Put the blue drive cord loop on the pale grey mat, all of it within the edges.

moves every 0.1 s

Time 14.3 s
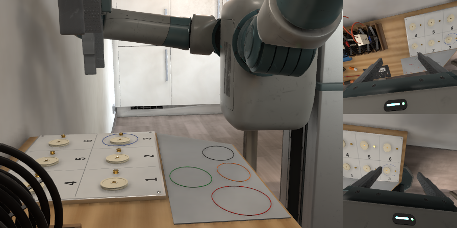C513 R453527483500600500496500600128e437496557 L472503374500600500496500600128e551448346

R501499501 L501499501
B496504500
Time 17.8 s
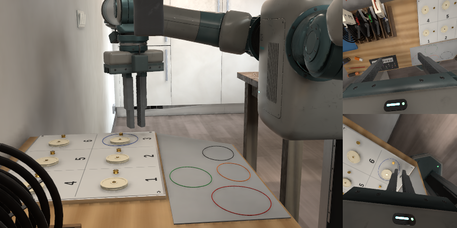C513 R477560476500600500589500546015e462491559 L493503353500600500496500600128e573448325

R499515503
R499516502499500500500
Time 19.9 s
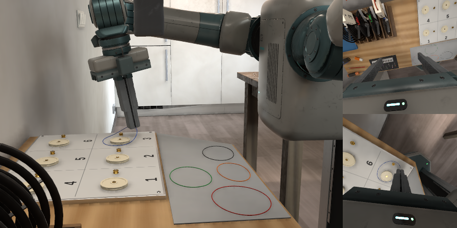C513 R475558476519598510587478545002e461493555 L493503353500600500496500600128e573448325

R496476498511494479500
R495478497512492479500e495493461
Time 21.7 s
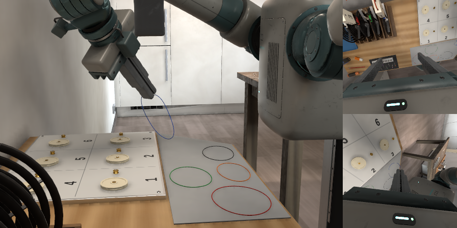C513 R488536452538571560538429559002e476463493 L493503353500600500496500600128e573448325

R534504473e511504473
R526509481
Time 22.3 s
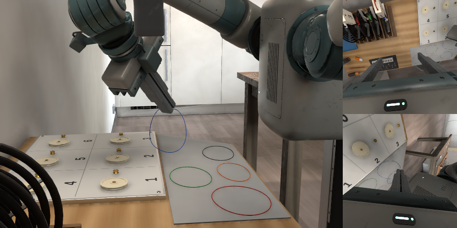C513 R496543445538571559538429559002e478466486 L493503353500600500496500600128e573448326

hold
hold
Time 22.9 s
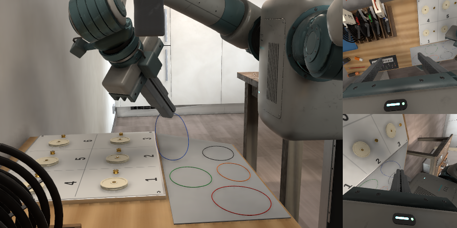C513 R497544445539571559538429559002e478468485 L493503353500600500496500600128e573448326

hold
R502499502
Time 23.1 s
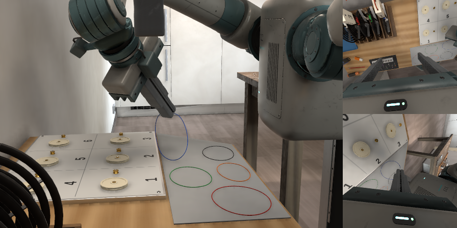C513 R497544445539571559538429559002e478468485 L493503353500600500496500600128e573448326

hold
R502498502
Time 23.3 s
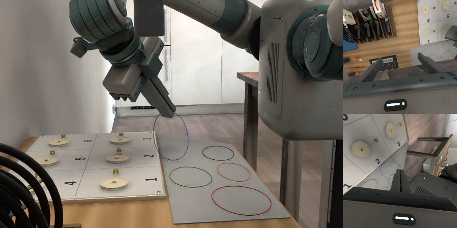C513 R497544445538571559538429559002e478468486 L493503353500600500496500600128e573448326

hold
hold
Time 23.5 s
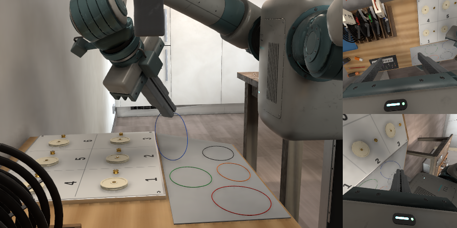C513 R497544445538571559538429559002e478468486 L493503353500600500496500600128e573448326

hold
hold
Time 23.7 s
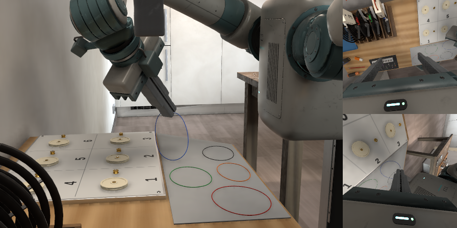C513 R497544445538571559538429559002e478468486 L493503353500600500496500600128e573448326

hold
hold
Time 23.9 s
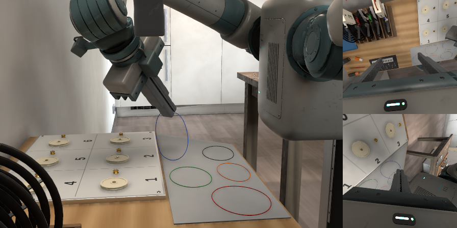C513 R497544445538571559538429559002e478468486 L493503353500600500496500600128e573448326

hold
hold
hold
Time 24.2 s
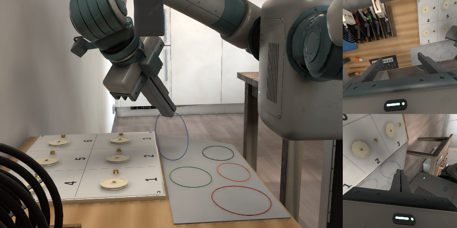C513 R497544445538571559538429559002e478468486 L493503353500600500496500600128e573448326

hold
hold
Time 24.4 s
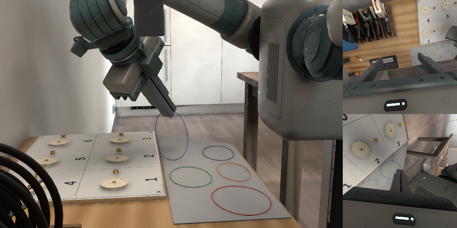C513 R497544445538571559538429559002e478468486 L493503353500600500496500600128e573448326

hold
hold
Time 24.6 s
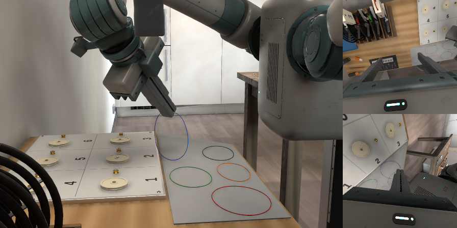C513 R497544445538571559538429559002e478468486 L493503353500600500496500600128e573448326

hold
hold
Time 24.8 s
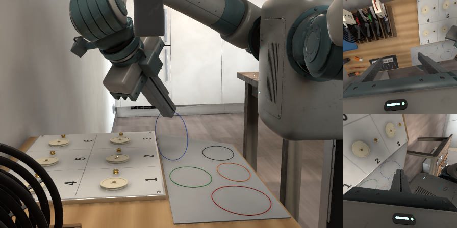C513 R497544445538571559538429559002e478468486 L493503353500600500496500600128e573448326

hold
hold
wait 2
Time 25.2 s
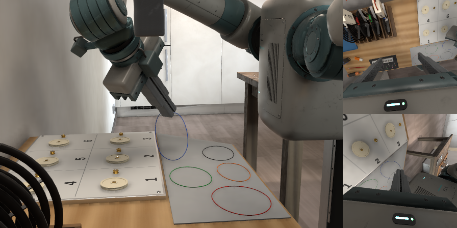C513 R497544445538571559538429559002e478468486 L493503353500600500496500600128e573448326

R505504511
R509509522e495496514
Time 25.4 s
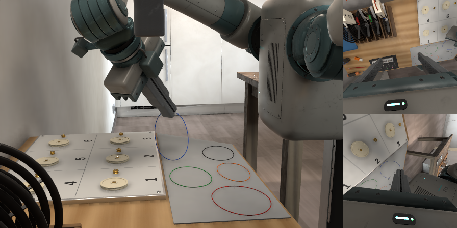C513 R497545447538571559538429559002e478467486 L493503353500600500496500600128e573448326

R514514532499500500500e492494522
R518516536498500501500
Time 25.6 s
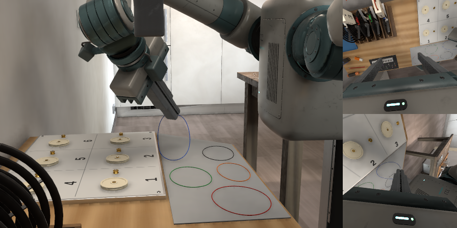C513 R499547452538571559538430560002e476466490 L493503353500600500496500600128e573448326

R521519536495500503500
R522521534491500506500
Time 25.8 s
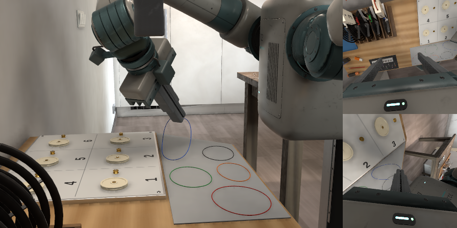C513 R503550457537573557540432562002e475465494 L493503353500600500496500600128e573448325

R519521530486500509500
R516520525483500511500
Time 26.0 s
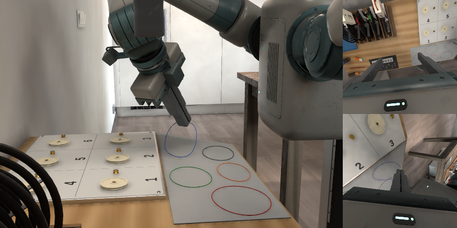C513 R505554462533579552543439566002e474462501 L493503353500600500496500600128e573448325

R513518519480500513500e503474542
R511516515479500513500e506473540
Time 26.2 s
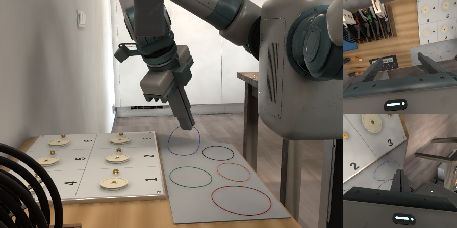C513 R507557465527586543547450573002e474458507 L493503353500600500496500600128e573448325

R509515513479500513500
R508514511479500513500
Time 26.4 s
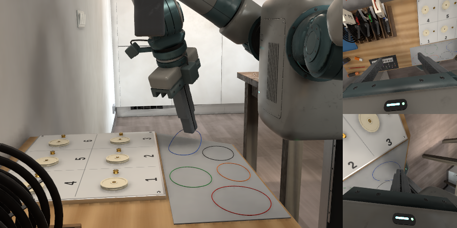C513 R509560467520592532550462578002e475453513 L494503353500600500496500600128e573448325

R507513510479500513500
R507512509479500513500
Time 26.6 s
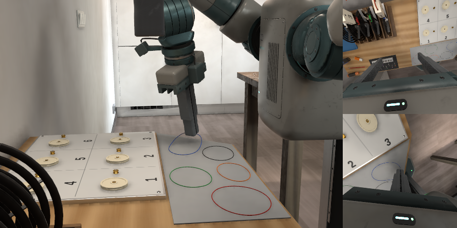C513 R509562469513597521552475582002e477450519 L493503353500600500496500600128e573448325

R506512508479500513500
R506510507480500512500
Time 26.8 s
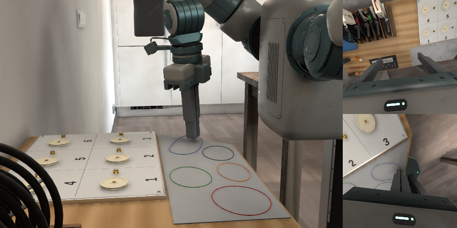C513 R510564470506599510553488584002e479446523 L493503353500600500496500600128e573448325

R505507505485500509500e513482513
Re509489506
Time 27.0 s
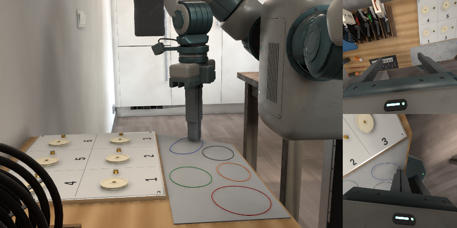C513 R511565471501600501554498584002e481443526 L493503353500600500496500600128e573448325

hold
hold
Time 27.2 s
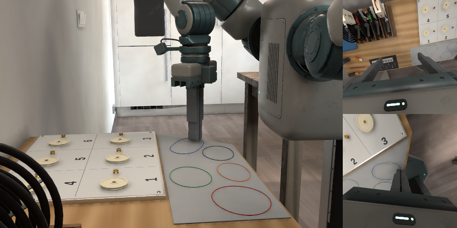C513 R511566470500600500554500584002e482441527 L493503353500600500496500600128e573448325

hold
hold
R501499501500500500513
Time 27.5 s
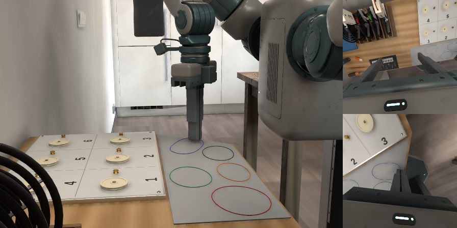C513 R511566471500600500554500584002e482441527 L493503353500600500496500600128e573448325

hold
hold
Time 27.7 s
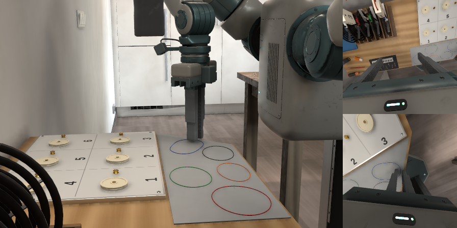C513 R511566471500600500554500584015e482441527 L493503353500600500496500600128e573448325

hold
R501495501
R501487501
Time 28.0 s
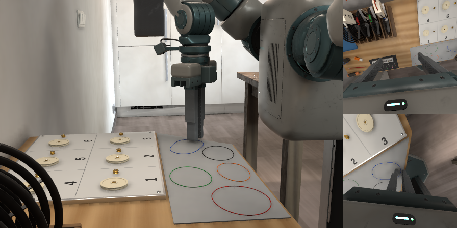C513 R511565471500600500554500584015e482441527 L493503353500600500496500600128e573448325

R501476501
R501467501e510487522
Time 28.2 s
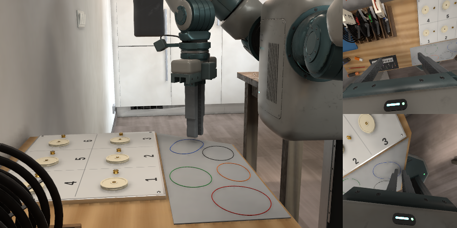C513 R511562471500600500554500584015e483440529 L493503353500600500496500600128e573448325

R501459500e514484526
R501453501e516484529
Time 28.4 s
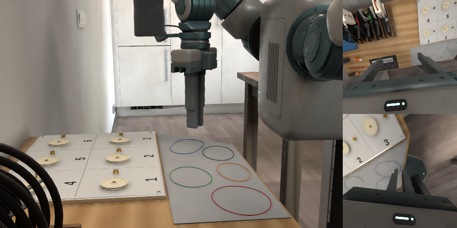C513 R511556471500600500554500584015e486437533 L493503353500600500496500600128e573448325

R501457501e514487526
R501471501e508492517
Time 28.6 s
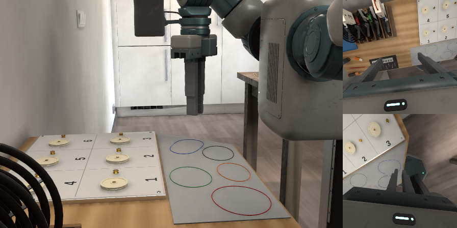C513 R511549470500600500554500584015e488435538 L493503353500600500496500600128e573448325

Re503497508
hold
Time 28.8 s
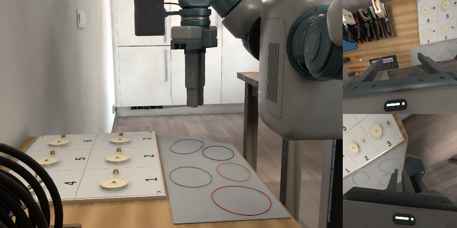C513 R511546471500600500554500584015e489434540 L494503353500600500496500600128e573448325

hold
hold
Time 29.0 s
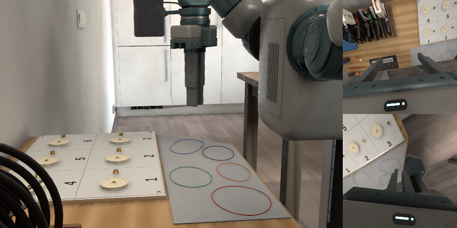C513 R511546470500600500554500584015e489434540 L493503353500600500496500600128e573448325

hold
hold
